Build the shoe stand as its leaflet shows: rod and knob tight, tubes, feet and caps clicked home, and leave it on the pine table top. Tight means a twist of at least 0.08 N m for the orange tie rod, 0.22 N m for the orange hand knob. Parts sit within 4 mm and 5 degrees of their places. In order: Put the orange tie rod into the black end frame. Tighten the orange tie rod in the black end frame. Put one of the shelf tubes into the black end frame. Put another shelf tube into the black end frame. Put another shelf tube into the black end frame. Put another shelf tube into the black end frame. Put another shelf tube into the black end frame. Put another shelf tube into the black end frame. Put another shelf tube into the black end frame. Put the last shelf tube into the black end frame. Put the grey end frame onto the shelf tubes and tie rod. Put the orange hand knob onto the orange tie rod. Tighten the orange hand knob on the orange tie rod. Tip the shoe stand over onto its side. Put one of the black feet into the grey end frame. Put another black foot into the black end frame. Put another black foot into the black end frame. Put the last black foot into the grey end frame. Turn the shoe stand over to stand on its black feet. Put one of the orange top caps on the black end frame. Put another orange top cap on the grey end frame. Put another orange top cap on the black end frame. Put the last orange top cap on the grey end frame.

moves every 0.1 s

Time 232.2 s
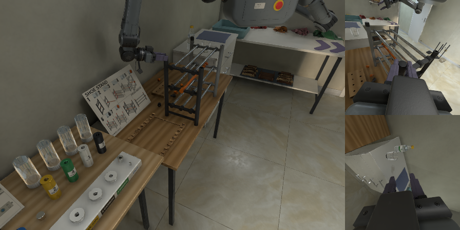C538 R645599679434550556460413530040e733581581 L494613523589526537539500408023e468512507

hold
hold
L500505500500500502500
L500501500500500500514
L500500500500500500500
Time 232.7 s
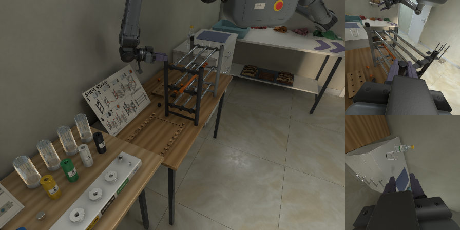C538 R645599679434550556460413530040e733581581 L494613523589524538539499408023e469513507

hold
hold
hold
L500500499
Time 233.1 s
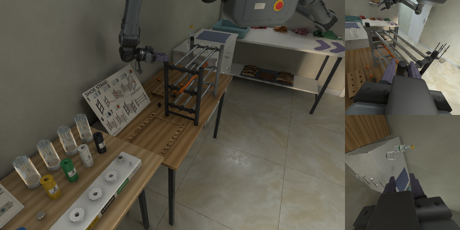C538 R645598679434550556460413530040e733581581 L494613523589525537539500408037e469513507

hold
hold
hold
L495490498
L490480496
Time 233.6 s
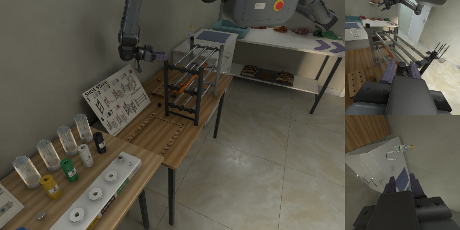C538 R645598679434550556460413530040e733581581 L493610522589525537539500408037e469511507

L487475495
L486477496499500500500
L485490500494499500500
L485507505489499501500
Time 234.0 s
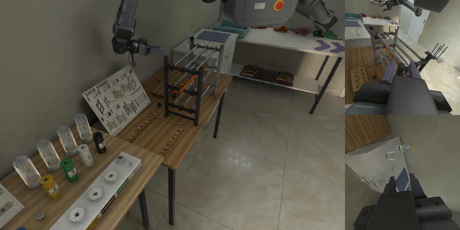C538 R645599679434550556460413530040e733581581 L486603521589528537540494408037e472504506

L486527511483498502500
L486543515478497503500
L488552517475496505500
L489555517475495506500
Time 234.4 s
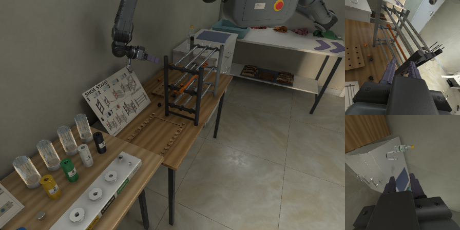C538 R645598679434550556460413530040e733581581 L480622528585544529545466417037e467512513

L491556515475494507500
L494556513474493509500
L497553512474493511500
L499549510475492512500
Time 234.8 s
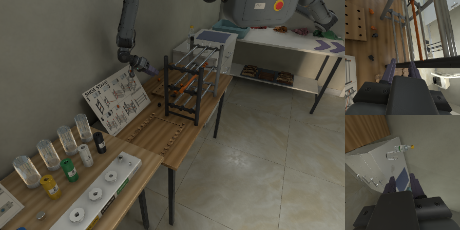C538 R645598679434550556460413530040e733581581 L478647534575564516559446441037e463524519

L501544509477492514500
L503541508479493516500
L503538510481494516500
L502535511482494517500
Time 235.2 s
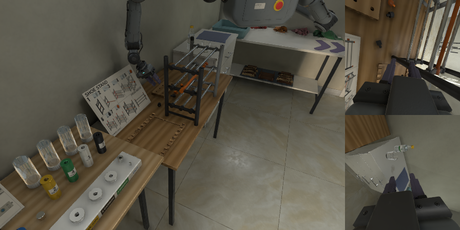C538 R645598679434550556460413530040e733581581 L479665538557582500577447466037e462531522

L501534513483494518500
L501534515485495518500
L501534517486495519500
L500535518486495520500
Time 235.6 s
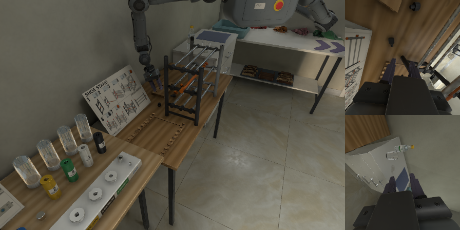C538 R645599679434550556460413530040e733581581 L480680545532593483592465484037e462543526

L500535519487495520500
L500535520489495520500
L499534518490495519500
L499531515492496517500
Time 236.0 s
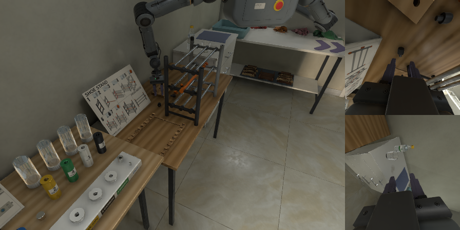C538 R645598679434550556460413530040e733581581 L480695553507595469600491495037e466562536

L499523510495497512500
L499514504497499506500
L499506500499500503500
L500502500500500501500
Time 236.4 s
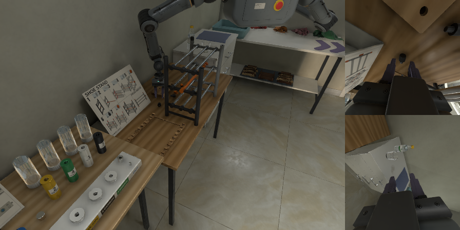C538 R645598679434550556460413530040e733581581 L480700555499594466600500497037e470571541

hold
L500500500
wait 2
L500510496500499500500
L500521492
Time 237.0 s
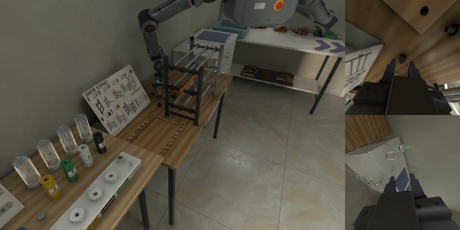C538 R645598679434550556460413530040e733581581 L480701555499594466600500497037e471572541

L501523491
L501519493500499500500
L500514495
L500509496500500500463
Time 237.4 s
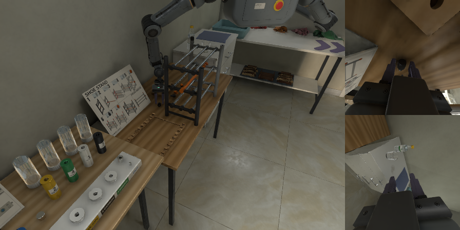C538 R645598679434550556460413530040e733581581 L480711551499594466600500499037e474578542

L500505498
hold
hold
L499500500
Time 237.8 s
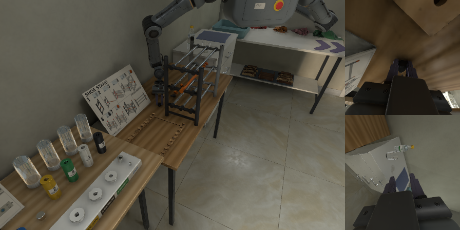C538 R645598679434550556460413530040e733581581 L480712550499594466600500499023e475579542

hold
L500500500
hold
hold
L500488502
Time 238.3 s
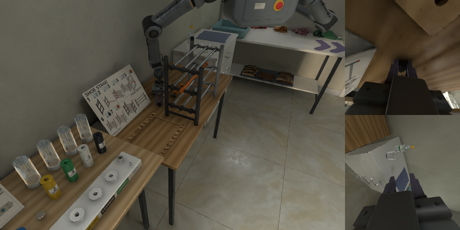C538 R645598679434550556460413530040e733581581 L480711550499594466600500499023e475579542

L500475504
L498468504500501499500e485474495
L498464500500502496500
L496458491501504492500
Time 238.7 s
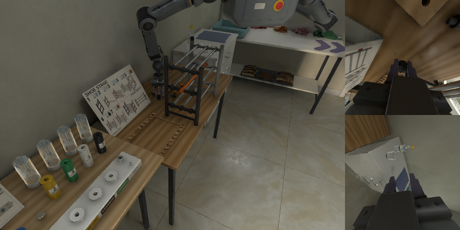C538 R645598679434550556460413530040e733581581 L480696551502594467600496496023e469569539

L493452481502507487500
L492449474503510484500
L493449471504511482500
L495451469505512481500
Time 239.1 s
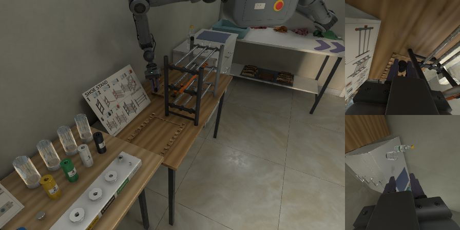C538 R645598679434550556460413530040e733581581 L476674540520593470594473480023e462546528

L496452467506512480500
L499453466508512480500
L503455464509513480500
L508458463511513479500
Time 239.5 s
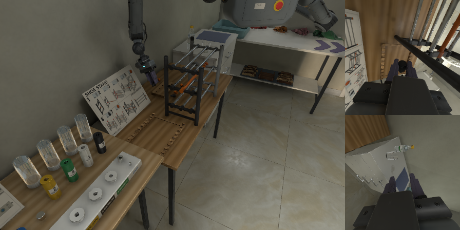C538 R645599679434550556460413530040e733581581 L476653524542587475576451458023e463523521

L514461462513513478500e508467488
L522464462514513479500
L529467463516513479500
L536468467517512480500
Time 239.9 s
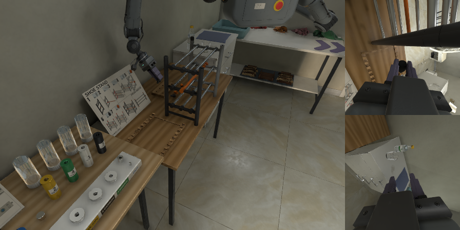C538 R645598679434550556460413530040e733581581 L487637507564575483548443433023e466511517

L541468471518511481500
L544467477519510481500
L546465483519509482500
L547463489519508483500
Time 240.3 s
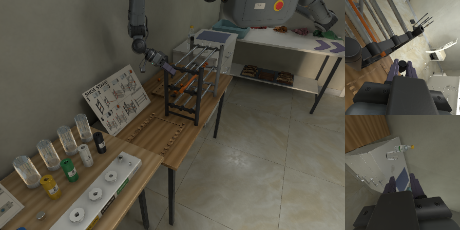C538 R645599679434550556460413530040e733581581 L504624499579560490525454415023e468503517

L547461494520507484500
L547461498520506485500
L548462500520504485500
L546469502520503486500
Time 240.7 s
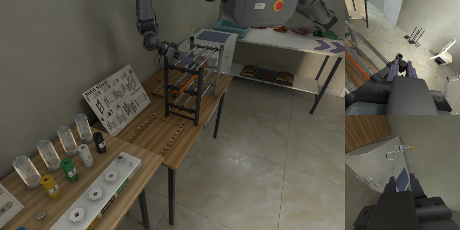C538 R645598679434550556460413530040e733581581 L528605497592540499507482402023e470498520

L542479503519502488500
L531495504514501491500
L519509502508501495500
L509514501504501498500
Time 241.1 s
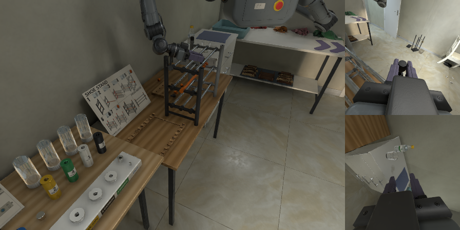C538 R645598679434550556460413530040e733581581 L540605498596528504504499400023e467504520

L503513501
L500508501500500500500
hold
hold
hold
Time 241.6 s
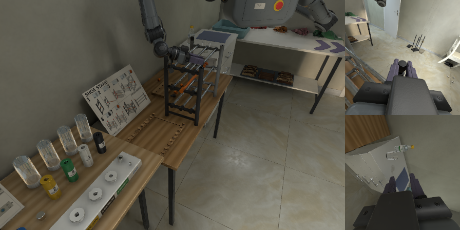C538 R645598679434550556460413530040e733581581 L541607498596528504504500400023e466508520

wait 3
L500503499501500500500
L501507498
L501511499
L500513500
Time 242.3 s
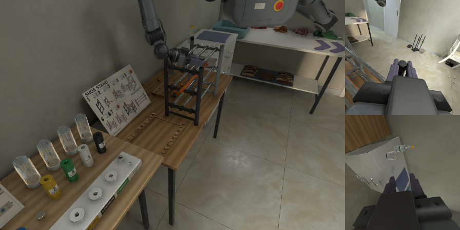C538 R645599679434550556460413530040e733581581 L541609498596528504504501400023e465511519

L498515500501501503500
L498514500501501504500
L497511500
hold
